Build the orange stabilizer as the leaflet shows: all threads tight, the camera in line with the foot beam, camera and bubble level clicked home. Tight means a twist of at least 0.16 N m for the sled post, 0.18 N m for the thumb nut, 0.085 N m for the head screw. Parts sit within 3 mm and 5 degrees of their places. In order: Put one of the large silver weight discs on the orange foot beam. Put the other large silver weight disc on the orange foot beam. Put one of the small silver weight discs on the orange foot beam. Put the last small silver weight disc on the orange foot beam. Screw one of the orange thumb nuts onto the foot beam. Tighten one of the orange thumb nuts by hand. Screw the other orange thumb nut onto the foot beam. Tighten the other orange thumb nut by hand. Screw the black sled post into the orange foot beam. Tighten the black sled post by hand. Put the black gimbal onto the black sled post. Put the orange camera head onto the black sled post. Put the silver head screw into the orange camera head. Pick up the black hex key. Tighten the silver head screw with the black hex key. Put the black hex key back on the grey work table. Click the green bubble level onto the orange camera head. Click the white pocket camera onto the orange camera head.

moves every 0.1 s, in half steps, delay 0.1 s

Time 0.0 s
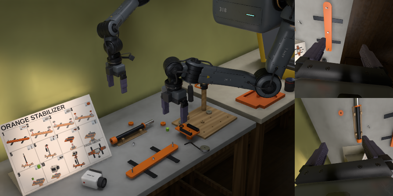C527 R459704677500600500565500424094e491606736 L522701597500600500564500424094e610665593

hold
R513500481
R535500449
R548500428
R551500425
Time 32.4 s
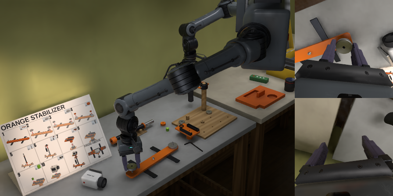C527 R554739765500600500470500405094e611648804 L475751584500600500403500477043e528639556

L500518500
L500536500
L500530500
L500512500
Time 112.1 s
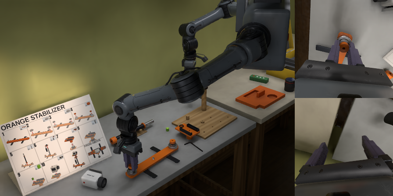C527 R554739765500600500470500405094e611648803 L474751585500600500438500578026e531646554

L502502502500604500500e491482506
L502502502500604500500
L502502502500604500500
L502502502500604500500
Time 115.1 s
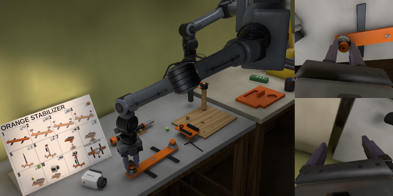C527 R554739765500600500470500405094e611648803 L475751585500600500581500559033e528640556

L500500500500394500500
L500500500500394500500
L500500500500394500500
L500502500500396500500
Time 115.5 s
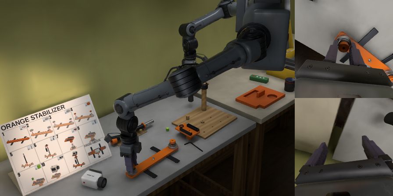C527 R554739765500600500470500405094e611648804 L475751585500600500512500599033e530643555

L500502500500394500500
L500500500500394500500
L500500500500394500500e500506500
L500500500500394500500
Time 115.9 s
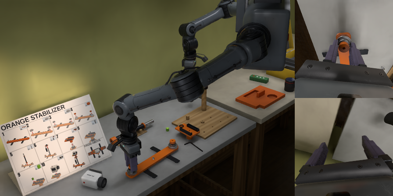C527 R554739765500600500470500405094e611648804 L475752585500600500436500577033e531646554

L500500502500394500500
L502500500500394498500
L500500500500394500500
L498500500500396500500
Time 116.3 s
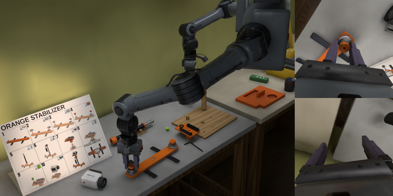C527 R554739765500600500470500405094e611648803 L475751585500600500400500495033e532649554

L500500500500396500500
L500500500500394500500e502508500
L500500500500394500500
L500500500500394500500
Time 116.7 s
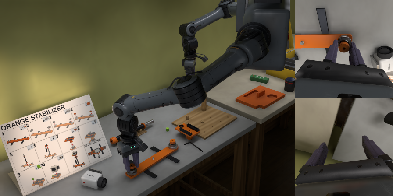C527 R554739765500600500470500405094e611648803 L474751585500600500436500423033e533651553

L500500500500394500500
L500500502500394500500
L500500502500394500500e504506499
L500500500500394500500
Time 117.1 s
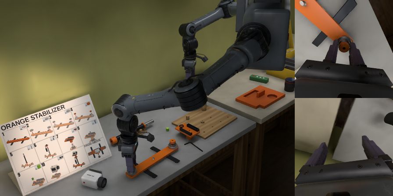C527 R554739765500600500470500405094e611648803 L475752585500600500502500400033e534654553

L498500500502402500500
L500502500502440500500
L502500498500480500500
hold
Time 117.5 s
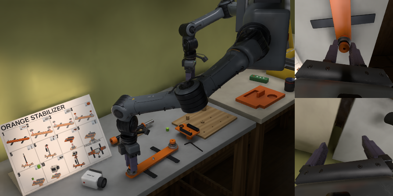C527 R554739765500600500470500405094e611648804 L475751585500600500548500412033e534655553

L500500500500500500500
hold
L500500500500500500467
hold
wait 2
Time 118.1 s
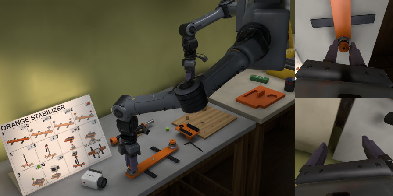C527 R554739765500600500470500405094e611648804 L475751585500600500548500412026e534655553

hold
hold
L500500500500508500500
L500500500500546500500
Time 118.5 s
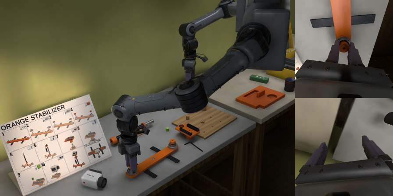C527 R554739765500600500470500405094e611648804 L475751585500600500546500411026e534655553

L500500500500586500500
L500500500500602500500
L500500500500606500500e494484501
L500500500500606500500
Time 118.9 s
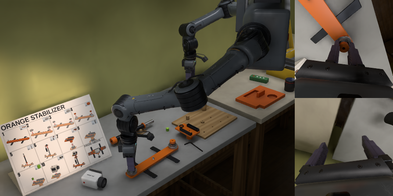C527 R554739765500600500470500405094e611648803 L475751585500600500474500403026e534653553

L500500500500606500500
L500500500500606500500
L500500500500606500500
L500500500500606500500e496486501
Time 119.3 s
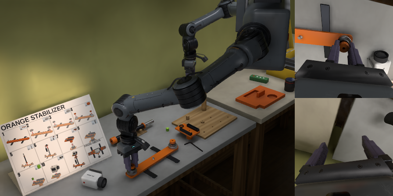C527 R554739765500600500470500405094e611648803 L475751585500600500408500462026e533651554

L500500502500606500500
L500500502500606500500
L500500502500608500500
L500500502500608500500e494482503
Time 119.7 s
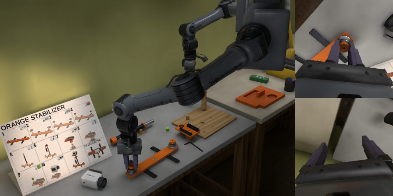C527 R554739765500600500470500405094e611648803 L474752585500600500409500543026e532648554

L500500502500606500500
L500500500500606500500
L500500500500606500500
L500500500500606500500
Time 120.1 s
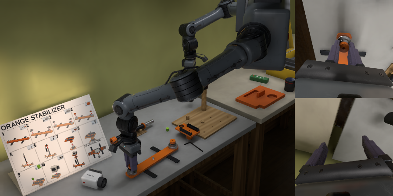C527 R554739765500600500470500405094e611648803 L474752585500600500470500595026e530645555

L500500500500606500500
L500500500500606500500e496482503
L500500500500606500500
L500500500500606500500
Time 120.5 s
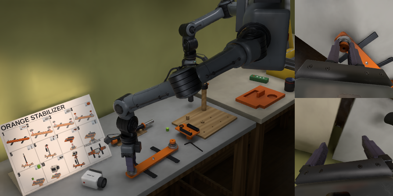C527 R554739765500600500470500405094e611648804 L474752585500600500540500592026e529642556

L500500500500606500500
L500500500500606500500
L500500500500606500500e491482508
L500500500500606500500
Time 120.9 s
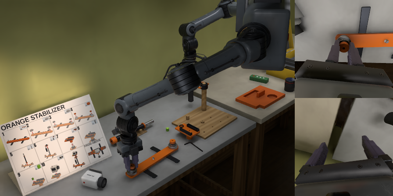C527 R554739765500600500470500405094e611648804 L474752585500600500594500533026e528639557

L500500500500606500500
L500500500500606500500
L500500500500598500500
L500500500500560500500
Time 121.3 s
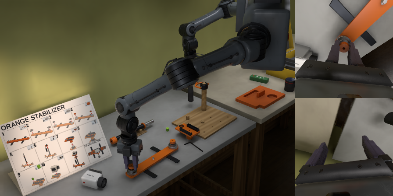C527 R554739765500600500470500405094e611648804 L474752585500600500590500456026e527635558

L500500500500520500500
hold
hold
L500500500500500500510
L500500500500500500507
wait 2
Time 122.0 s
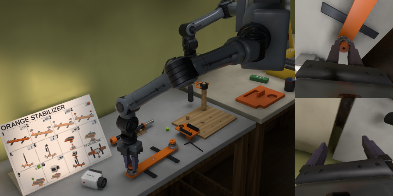C527 R554739765500600500470500405094e611648804 L475752585500600500585500448026e526635559

hold
hold
L500500500500492500500
L500500500500454500500e500500500
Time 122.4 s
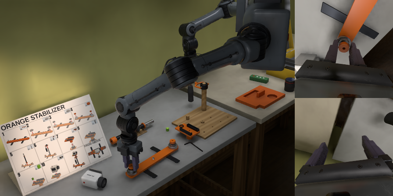C527 R554739765500600500470500405094e611648804 L474752585500600500586500448033e527635559

L500500500500414500500
L500500500500398500500
L502502498500394500500
L500500500500394500500
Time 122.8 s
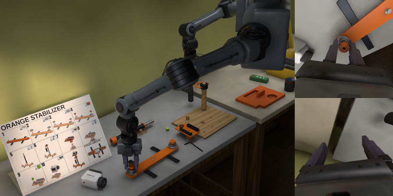C527 R554739765500600500470500405094e611648803 L475752585500600500598500521033e528638557

L500500500500394500500
L500500500500394500500
L500500500500394500500
L500500502500394500500
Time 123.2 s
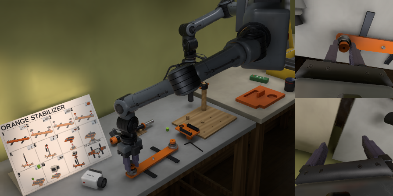C527 R554739765500600500470500405094e611648803 L475752585500600500560500580033e529642556

L498500500500394500500e504508497
L500500500500394500500
L500498500500394500500
L502500500500394500500
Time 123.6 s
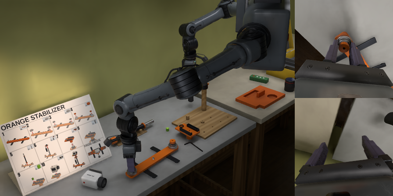C527 R554739765500600500470500405094e611648804 L475752585500600500472500596033e530644555

L500502500500394500500
L500500500500394500500
L500500500500394500500e502508500
L500500500500394500500
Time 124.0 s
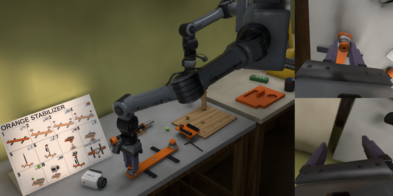C527 R554739765500600500470500405094e611648804 L475752585500600500415500553033e532647554

L498500500500396500500
L500502500500394500500
L500500502500394500500
L500500500500394500500
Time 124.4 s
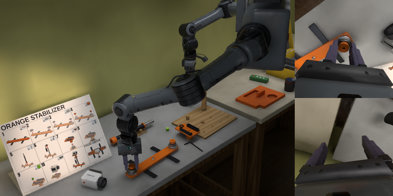C527 R554739765500600500470500405094e611648803 L475752585500600500403500475033e533650554

L500500500500394500500e502506500
L500500500500394500500
L500500500500394500500
L502500500502394500500
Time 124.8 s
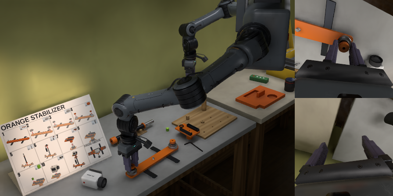C527 R554739765500600500470500405094e611648803 L474752585500600500453500412033e533653554

L500500502502394500500
L500500500500394500500
L498500500500402500500e500506502
L500500500500440500500
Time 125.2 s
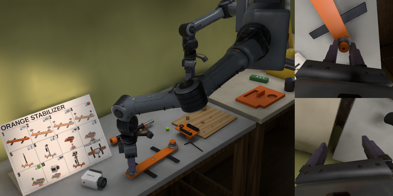C527 R554739765500600500470500405094e611648803 L475752585500600500532500405033e534655553

L500500500500480500500
hold
hold
L500500500500500500467
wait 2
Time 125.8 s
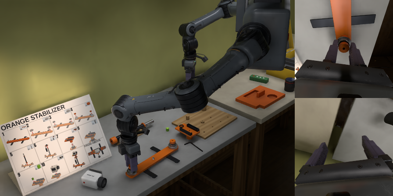C527 R554739765500600500470500405094e611648803 L475752585500600500548500412033e534655553

hold
hold
hold
L500500500500508500500
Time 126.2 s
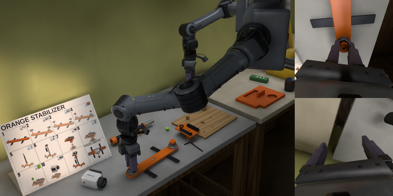C527 R554739765500600500470500405094e611648803 L475752585500600500548500412026e534655553

L500500500500546500500
L500500500500586500500
L500500500500604500500
L500500500500606500500
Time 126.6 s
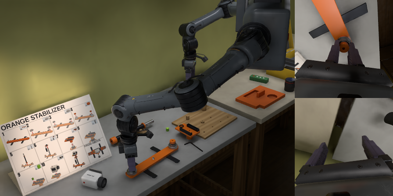C527 R554739765500600500470500405094e611648803 L475752585500600500494500400026e534654553

L500500500500606500500
L500500500500606500500e492484501
L500500500500606500500
L500500500500606500500
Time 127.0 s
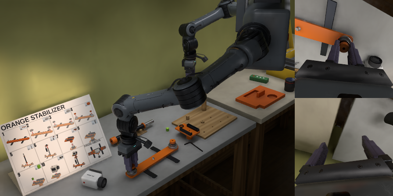C527 R554739765500600500470500405094e611648804 L475752585500600500423500436026e533651554

L500500500500606500500
L500500502500606500500
L500500502500606500500e494486503
L500500502500606500500
